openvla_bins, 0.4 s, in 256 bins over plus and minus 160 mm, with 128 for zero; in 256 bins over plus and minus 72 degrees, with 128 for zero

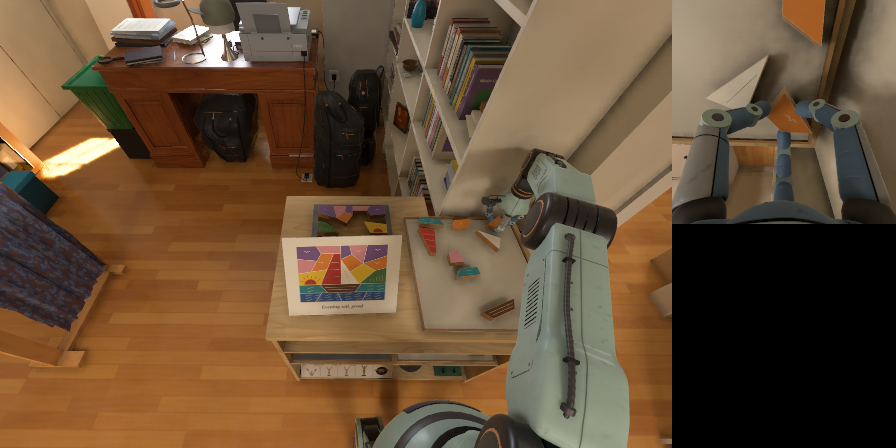R 535 -2 946, -1 60 80, 47 -70 53, 34, tips 0 -26 146, 21 12 147, -22 12 146. Base. Camera 798, 0 -60 -80

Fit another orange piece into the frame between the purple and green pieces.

77 111 110 127 135 137 34 128 128 128 129 128 128 128 128 128 128 128 128
